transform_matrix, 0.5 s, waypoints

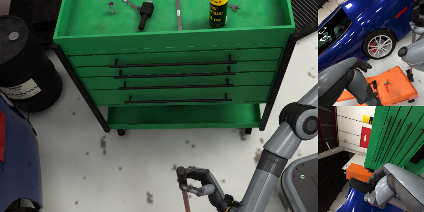R 713 -98 873, 89 -28 37, -23 -96 -18, 20, tips 16 25 124, 25 61 124, 6 61 123, -14 59 121. L 556 243 922, 0 0 -100, -100 -1 0, 96, tips 17 13 122, 29 -106 123, 6 -107 125, -18 -107 121. Camera 752 209 1907, -3 -49 -87, -95 28 -12
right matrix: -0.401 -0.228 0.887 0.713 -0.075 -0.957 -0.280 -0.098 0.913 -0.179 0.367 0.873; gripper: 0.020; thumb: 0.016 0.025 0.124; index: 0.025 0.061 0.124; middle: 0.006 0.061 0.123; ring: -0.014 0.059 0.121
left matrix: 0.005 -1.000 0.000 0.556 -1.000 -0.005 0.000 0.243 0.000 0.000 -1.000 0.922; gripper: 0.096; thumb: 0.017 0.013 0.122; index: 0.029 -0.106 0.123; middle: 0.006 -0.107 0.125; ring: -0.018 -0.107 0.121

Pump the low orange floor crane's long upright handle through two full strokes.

right matrix: -0.399 -0.221 0.890 0.713 -0.078 -0.959 -0.273 -0.092 0.914 -0.178 0.365 0.873; gripper: 0.024; thumb: 0.016 0.022 0.124; index: 0.025 0.063 0.124; middle: 0.006 0.063 0.124; ring: -0.014 0.060 0.121
left matrix: 0.005 -1.000 -0.001 0.555 -1.000 -0.005 0.000 0.244 0.000 0.001 -1.000 0.921
